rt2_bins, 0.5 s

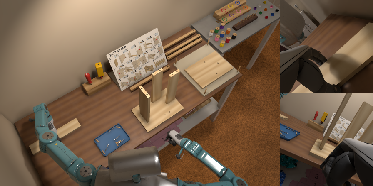R 421 -122 899, 8 42 -90, 79 53 32, 0, tips 21 44 80, 17 47 124, 6 43 75. L 353 599 836, 0 1 -100, 72 69 1, 64, tips 15 -8 125, 21 -86 125, 4 -87 125. Base. Camera -145 -76 2397, 50 10 -86, 16 -99 -2

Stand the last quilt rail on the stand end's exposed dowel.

0 128 128 128 128 128 128 255 128 128 128 128 128 128 128 128 128 128 128 139 126 128 128 126 128 127 126 127 131 127 128 130 127 128 128 128
